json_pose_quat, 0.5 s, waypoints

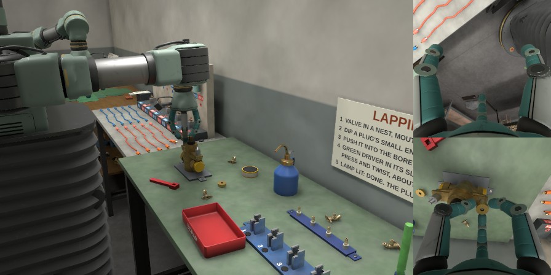R 498 45 107, 0 0 -100, 37 93 0, 27, tips 0 -22 146, 19 11 147, -19 11 147. L 248 409 221, 0 0 -100, 0 -100 0, 142, tips 0 82 147, 71 -41 147, -71 -41 147. Base. Camera 104 -958 468, 40 86 -32, 90 -43 -3
{"right": {"position": [0.498, 0.045, 0.107], "rotation": [0.001, -0.190, -0.982, 0.002], "gripper": 0.027, "thumb": [0.000, -0.022, 0.146], "index": [0.019, 0.011, 0.147], "middle": [-0.019, 0.011, 0.147]}, "left": {"position": [0.248, 0.409, 0.221], "rotation": [0.001, 1.000, 0.000, -0.001], "gripper": 0.142, "thumb": [0.000, 0.082, 0.147], "index": [0.071, -0.041, 0.147], "middle": [-0.071, -0.041, 0.147]}, "base": [0.000, 0.000, 0.000]}

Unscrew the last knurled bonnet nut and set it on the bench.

{"right": {"rotation": [0.001, -0.093, -0.996, 0.002], "gripper": 0.006, "thumb": [0.000, -0.016, 0.145], "index": [0.011, 0.007, 0.145], "middle": [-0.011, 0.006, 0.145]}}
